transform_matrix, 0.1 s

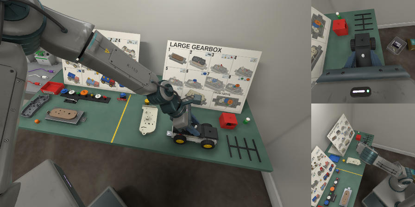R 605 -65 81, 38 -58 -72, -84 -55 0, 43. Camera 266 -128 550, 51 42 -75, 67 -74 5
matrix: 0.392 -0.837 0.381 0.605 -0.599 -0.547 -0.584 -0.065 0.698 0.000 -0.716 0.081; gripper: 0.043

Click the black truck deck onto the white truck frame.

matrix: 0.392 -0.837 0.381 0.605 -0.599 -0.547 -0.585 -0.066 0.698 0.001 -0.716 0.072; gripper: 0.033
